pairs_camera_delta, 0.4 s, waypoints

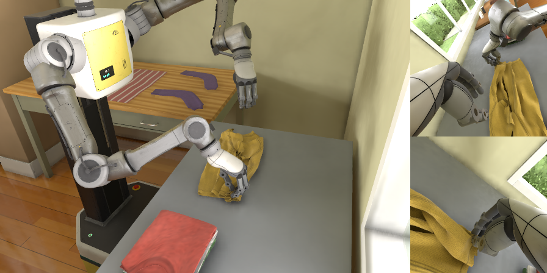R 89 163 980, 6 85 52, 90 18 -39, 0, tips 18 45 132, 25 60 135, 7 62 134, -11 59 131. L 131 -121 1109, 6 85 52, -16 -51 84, 32, tips 15 -26 134, 25 -74 135, 7 -75 135, -11 -75 131. Base. Camera 700, -5 -85 -53

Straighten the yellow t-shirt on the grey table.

R: position x=+24 y=-6 z=-20 thumb thumb_x=+0 thumb_y=+7 thumb_z=-2 index index_x=-1 index_y=-4 index_z=-2 middle middle_x=+0 middle_y=-2 middle_z=-1 ring ring_x=+0 ring_y=-1 ring_z=+0 | L: position x=+0 y=+0 z=+0 grip=+1 thumb thumb_x=+0 thumb_y=+0 thumb_z=+0 index index_x=+0 index_y=+0 index_z=+0 middle middle_x=+0 middle_y=+0 middle_z=+0 ring ring_x=+0 ring_y=+0 ring_z=+0 | base forward=+0 left=+0 turn_left=+0.0
